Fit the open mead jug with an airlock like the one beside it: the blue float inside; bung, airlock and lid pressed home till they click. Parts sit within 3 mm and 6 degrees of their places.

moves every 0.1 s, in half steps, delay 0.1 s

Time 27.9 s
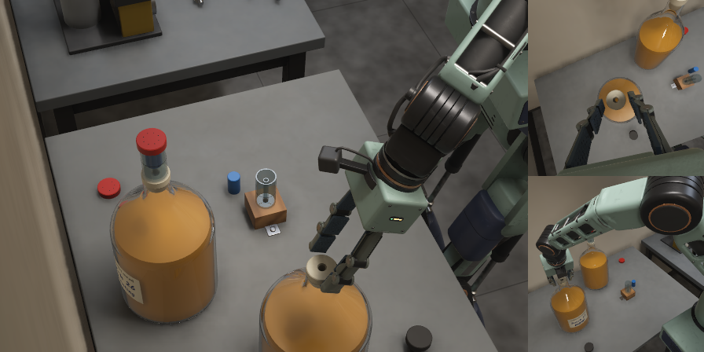C550 R523741417464593493480500598054e601632477

R497488498505500471500
R497490498505500471500
R496490499506498469500
R493492499506498469500
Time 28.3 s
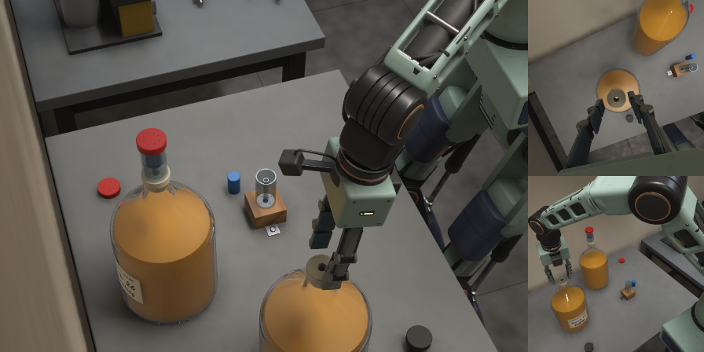C550 R522738416486599497480500598054e589634477

R494498501503500477466
R497504500502500488500
R503506500
R500510500
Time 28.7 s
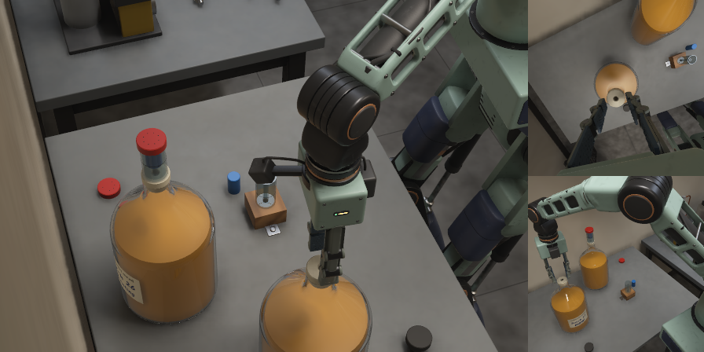C550 R522738416500600500479500598038e579638475

R500516500
R500528500
R500538500
R500554500
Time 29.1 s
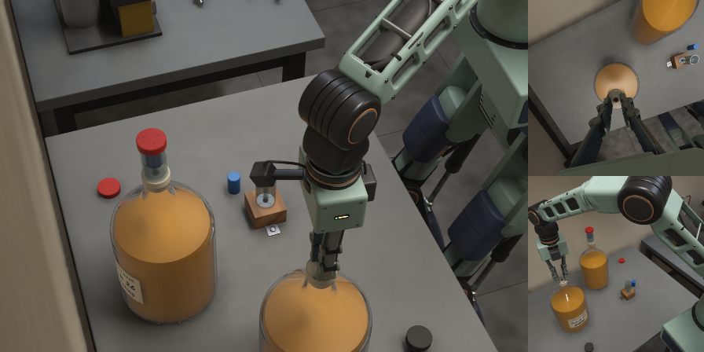C550 R522740416499600499479501598020e579639475

R501558498
R501560498
hold
R495508493501500498500
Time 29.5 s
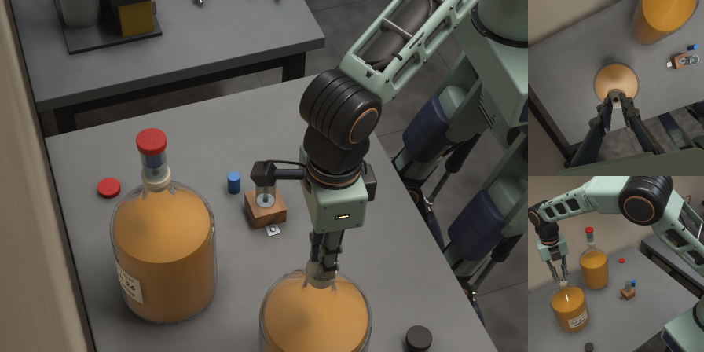C550 R521740416499600499479501598020e579640474

hold
hold
hold
hold
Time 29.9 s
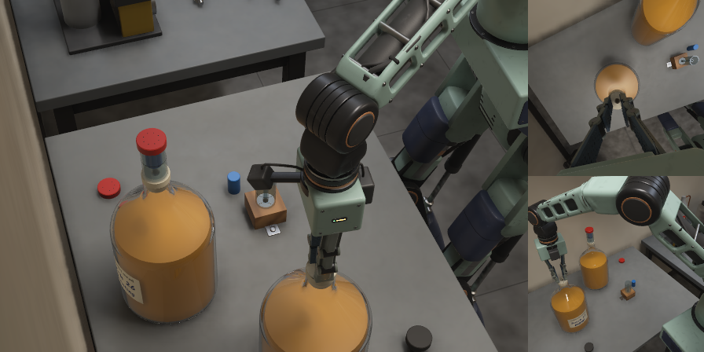C550 R521740416500600500479500598020e578640474

hold
R500504500
hold
R500498500500500500540
R500478503
R498456509500498500500
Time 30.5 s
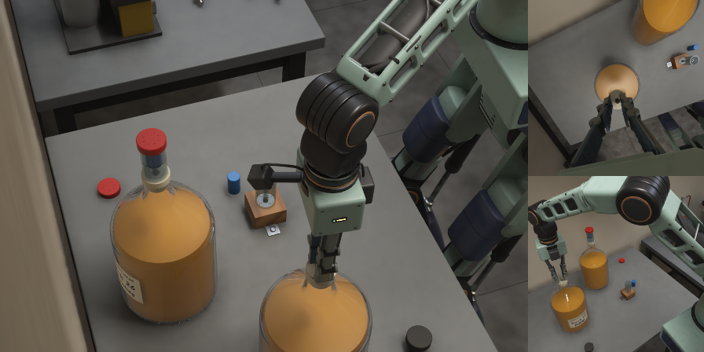C550 R521740416500600500479500598021e579640474

R492448532
R485458557500498500500
R481490579
R478526592500498500500
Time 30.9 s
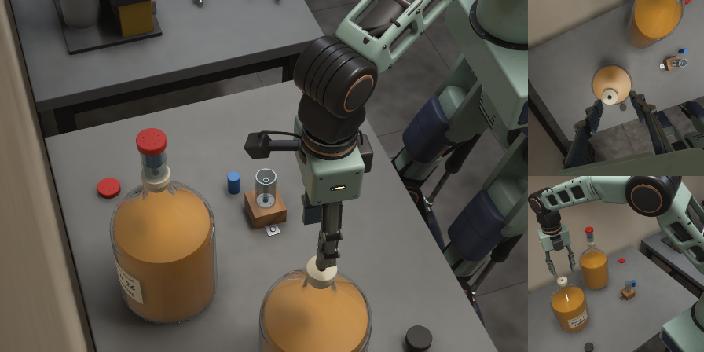C550 R519730422500600500478500597060e580634480

R478550592
R477560589500498500500
R480564586
R480566583500498500500e481500508
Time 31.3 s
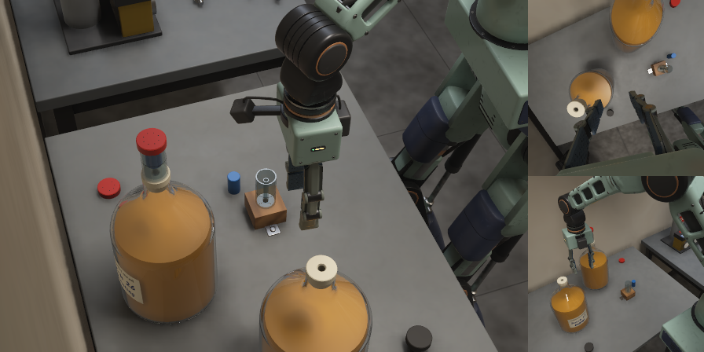C550 R515739443500600499476501597060e578629489

R481568582e476504504
R482570583503498500500
R480568583
R480568583500498500500
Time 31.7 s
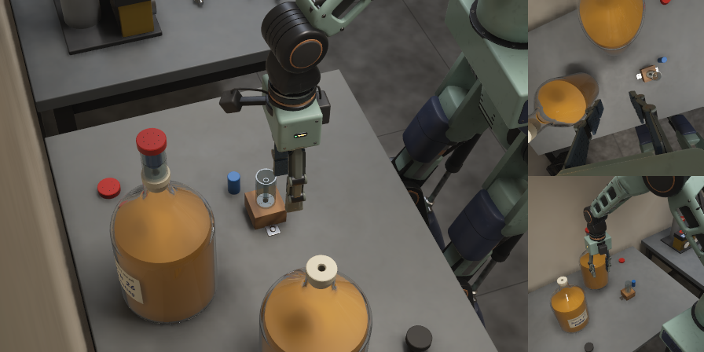C550 R511754461500600500475500597060e572629491

R481568585
R481568585
R480568583
R481564579
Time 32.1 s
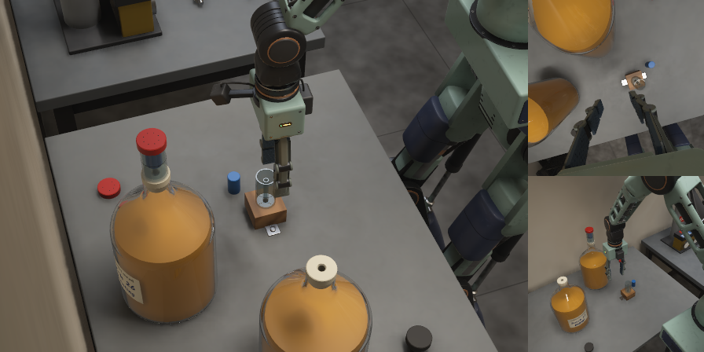C550 R507769480500600500474500597060e562633494

R483552566
R490538548
R496520525
R498506509
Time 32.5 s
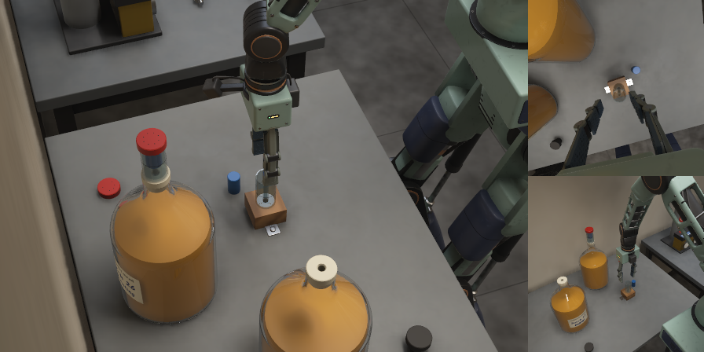C550 R503781494501600500474501597060e551638499

hold
hold
R503516500
R506532499
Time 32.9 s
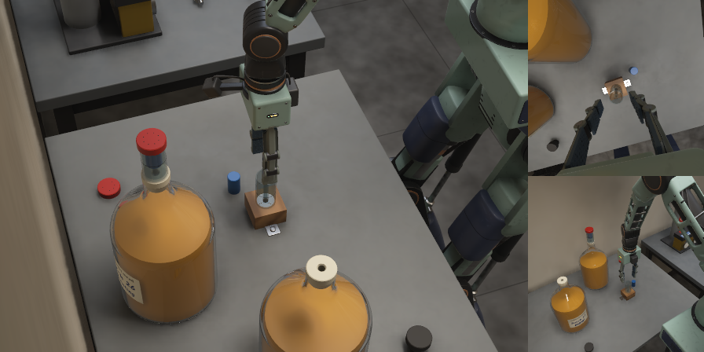C550 R503782495500600500474500596060e551638499

R506542499
R503546500
R500544500
R500538500
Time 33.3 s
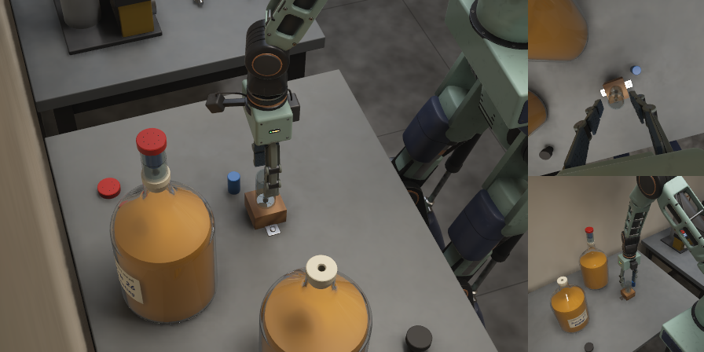C550 R504792495501600500474500597060e546644498

R500524500
R500512500499500502460
R500504500499500502460
R500502500500500500460
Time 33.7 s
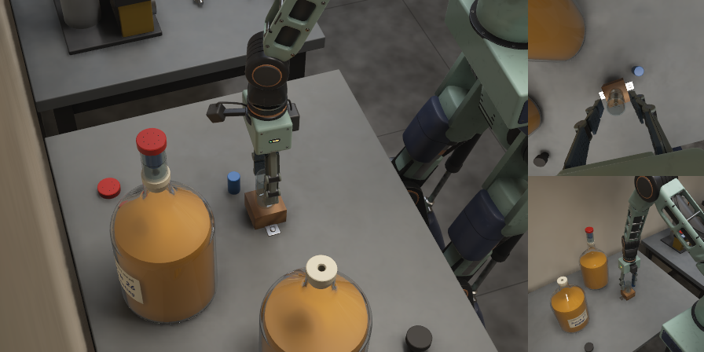C550 R504796496500600500474500596055e542647498

R501502498500500500460
R501502498500500500463
hold
R500498500
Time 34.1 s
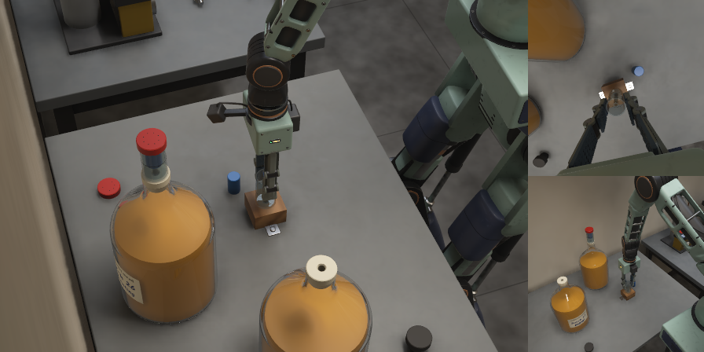C550 R504796495500600500474500596035e542648498

R500478500
R500452497
R504424488
R507408475
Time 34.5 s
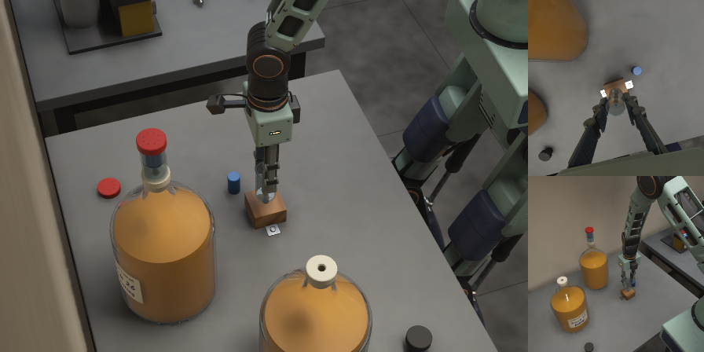C550 R504789495500600500474500597034e545644499

R510410455
R514418434501498498500e568466475
R517426424
R518426422
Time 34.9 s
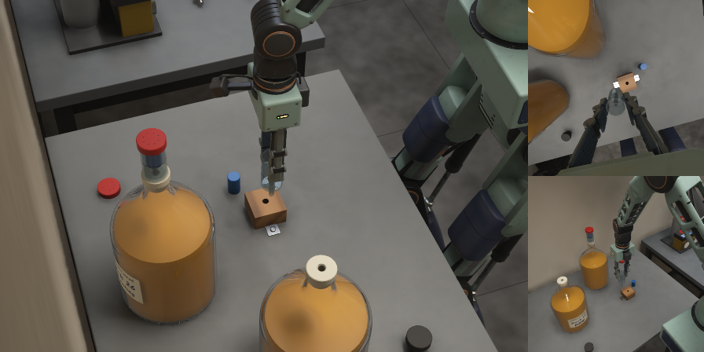C550 R507770484500600500473500596034e560633496

R519428425
R517428424
R515428423
R517428424
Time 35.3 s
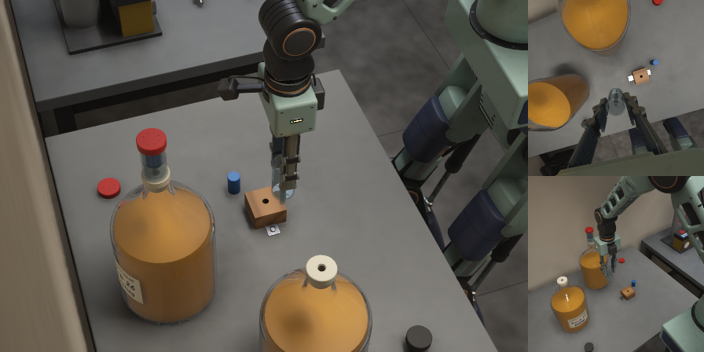C550 R510754467500600500473500596034e571628494

R517428424
R518428422
R519428425
R517426424
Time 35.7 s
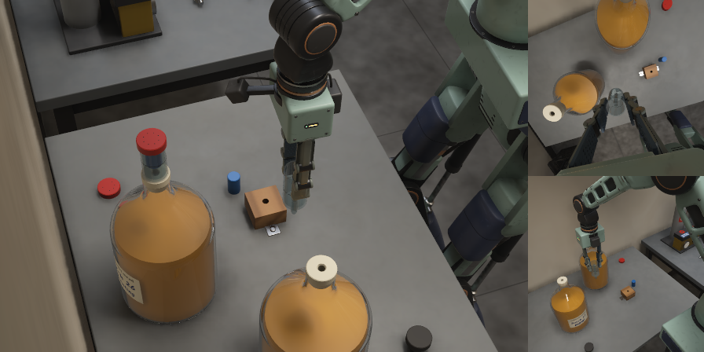C550 R514738450500600500473500596034e578626493

R519428425
R517432427
R514444440e509510476
R510462459
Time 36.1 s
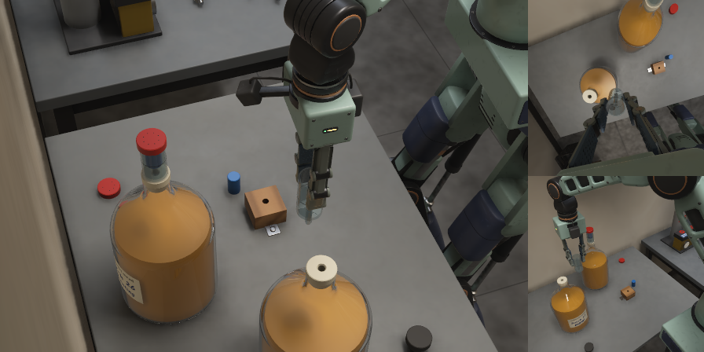C550 R518722434500600500473500596034e581627490

R505482478
R501494493500500500500
hold
hold
R502500484
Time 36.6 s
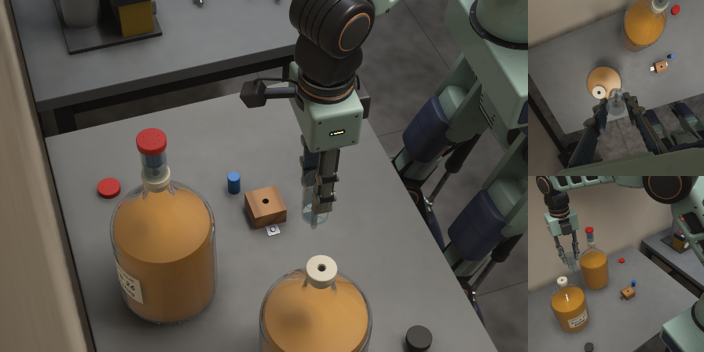C550 R519719430500600500473500596034e582628487

R506500467
R510504455
R510506452
R508506461
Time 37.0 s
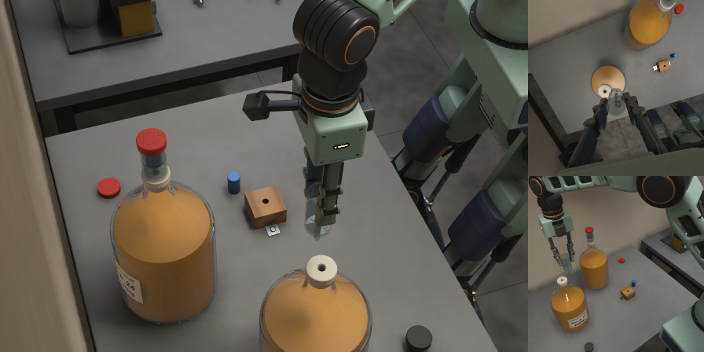C550 R520719423500600500473500596034e581631483

R505508471
R504508482
R502510491
R500512497
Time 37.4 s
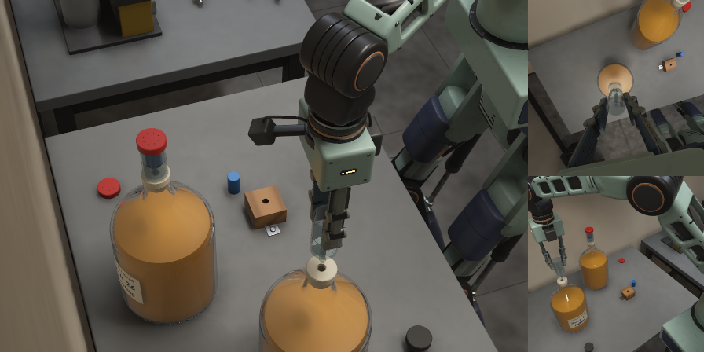C550 R521720417500600500473500596034e580634479

R500514500
R500518500
R500522500
R500526500
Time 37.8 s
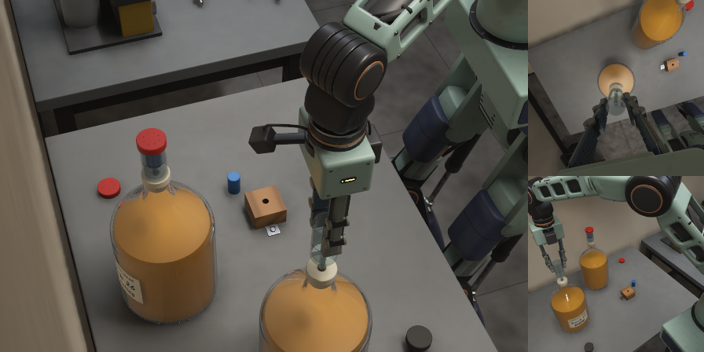C550 R521724416500600500473500596034e580635479

R500526500
R500522500
R500520500
R500522500
